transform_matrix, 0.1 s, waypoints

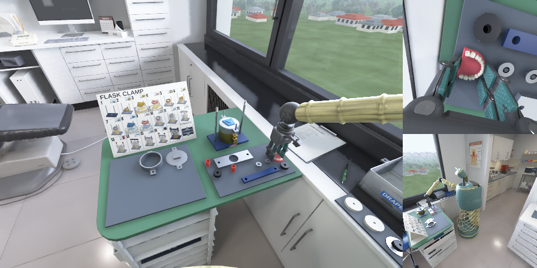R 701 -411 27, 1 0 -100, -22 98 0, 42. Base. Head -5 40. Camera 135 -9 656, 76 -7 -64, -9 -100 0
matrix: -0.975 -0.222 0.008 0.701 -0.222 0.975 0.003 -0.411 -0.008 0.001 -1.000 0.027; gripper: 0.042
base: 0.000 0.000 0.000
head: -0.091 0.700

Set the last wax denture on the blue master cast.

matrix: -0.936 -0.353 0.010 0.711 -0.353 0.936 -0.001 -0.397 -0.009 -0.005 -1.000 0.092; gripper: 0.039
base: 0.000 0.000 0.001
head: -0.109 0.698
